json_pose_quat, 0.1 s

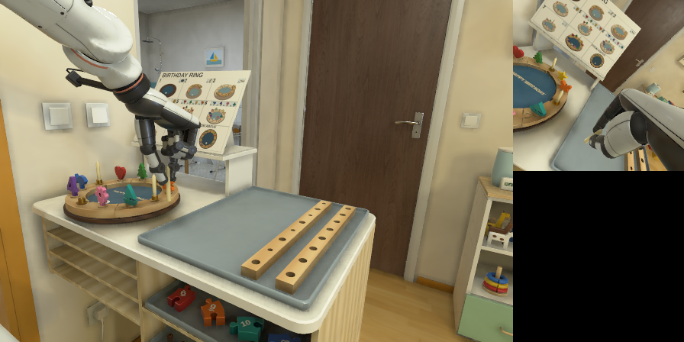R 502 108 155, 6 -1 -100, 100 0 6, 0, tips 21 54 177, 23 80 179, 9 64 89, -14 61 80, -31 59 72. Base. Camera 53 -385 326, 84 49 -24, 51 -86 4
{"arm": {"position": [0.502, 0.108, 0.155], "rotation": [0.023, 0.708, 0.705, 0.016], "gripper": 0.000, "thumb": [0.021, 0.054, 0.177], "index": [0.023, 0.080, 0.179], "middle": [0.009, 0.064, 0.089], "ring": [-0.014, 0.061, 0.080], "little": [-0.031, 0.059, 0.072]}, "base": [0.000, 0.000, 0.000]}

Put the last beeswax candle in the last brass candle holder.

{"arm": {"position": [0.492, 0.161, 0.160], "rotation": [0.017, 0.707, 0.707, 0.019], "thumb": [0.021, 0.062, 0.175], "index": [0.023, 0.073, 0.176], "ring": [-0.014, 0.061, 0.079], "little": [-0.030, 0.059, 0.072]}}
